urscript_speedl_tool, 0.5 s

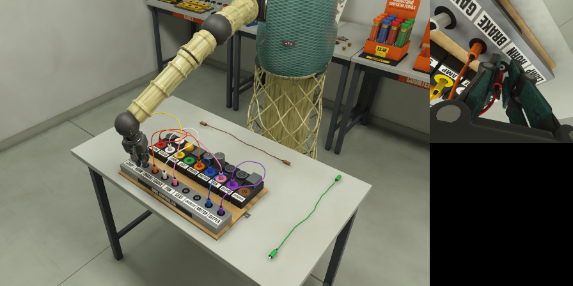R -299 929 1123, 6 95 30, -98 1 18, 14. Base. Camera 1034, -1 60 80, 100 1 0

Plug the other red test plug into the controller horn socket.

speedl(in_tool([0.000, 0.000, 0.000, 0.00, 0.00, 0.00]), a=5)
rq_move(254)
set_base([0.000, 0.000, 0.000])
